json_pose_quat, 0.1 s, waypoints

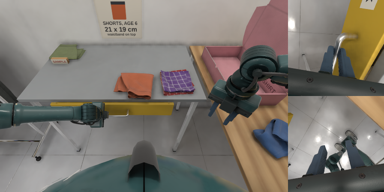R 363 -247 931, 0 0 -100, -65 -76 0, 40. L 512 209 711, 51 0 -86, 86 1 51, 12. Base. Head 0 48. Camera 108 0 1316, 67 0 -74, 0 -100 0
{"right": {"position": [0.363, -0.247, 0.931], "rotation": [0.001, 0.938, -0.347, -0.001], "gripper": 0.040}, "left": {"position": [0.512, 0.209, 0.711], "rotation": [0.188, 0.679, 0.684, 0.189], "gripper": 0.012}, "base": [0.000, 0.000, 0.000], "head": [0.000, 0.839]}

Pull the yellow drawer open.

{"right": {"position": [0.362, -0.247, 0.931], "rotation": [0.002, 0.938, -0.347, -0.002]}, "left": {"position": [0.511, 0.209, 0.711], "rotation": [0.185, 0.679, 0.686, 0.185], "gripper": 0.009}, "head": [-0.009, 0.832]}
